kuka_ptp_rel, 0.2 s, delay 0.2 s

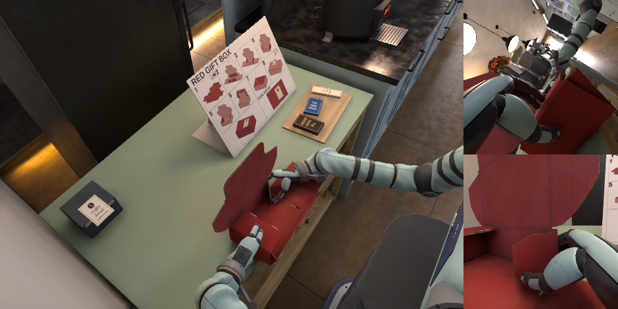R joints 18 14 -16 90 90 -42 0, 500 -25 13, 2 86 -51, 93 18 34, 29, tips 20 22 104, 18 66 106, 4 60 105. L joints 17 17 5 103 115 -97 -49, 446 134 63, 27 -55 -79, 0 82 -57, 42, tips 13 -13 104, 18 -69 106, 3 -67 105. Torso joints 221. Base. Camera 237 406 853, 42 -47 -78, -80 -60 -7

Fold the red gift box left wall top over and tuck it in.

R: GRIP(30.4)
L: PTP_REL {A1 -0.11, A2 -0.36, A3 -0.13, A4 0.97, A5 -2.35, A6 0.47, A7 -0.37}
L: GRIP(39.5)
L: SET_thumb({thumb_x 0.4, thumb_y -3.6, thumb_z 0.0})
L: SET_index({index_x 0.0, index_y -2.2, index_z 1.2})
L: SET_middle({middle_x -0.2, middle_y -2.0, middle_z 0.0})
